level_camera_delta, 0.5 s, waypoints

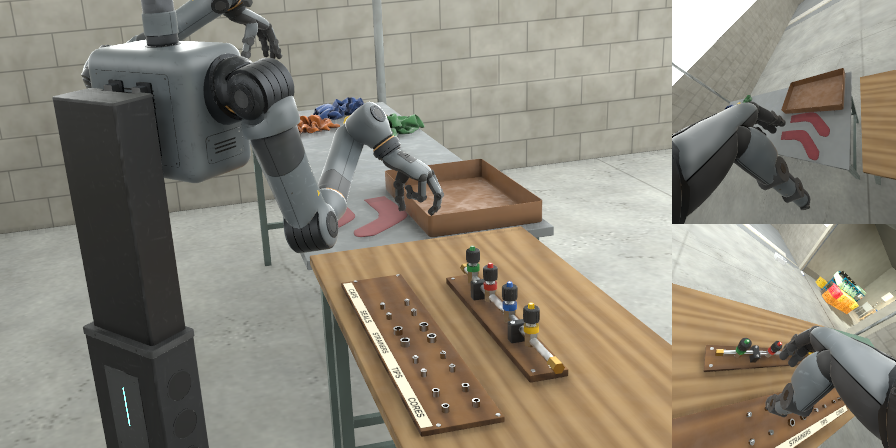R 143 613 1804, 0 100 -1, 89 -1 -46, 59, tips 16 9 123, 27 85 124, 6 84 124, -13 40 66. L -217 310 2186, 0 100 0, -61 0 -79, 96, tips 17 13 122, 29 -106 123, 6 -107 125, -18 -107 121. Base. Camera 841, -2 34 94, 100 7 0

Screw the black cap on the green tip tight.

done
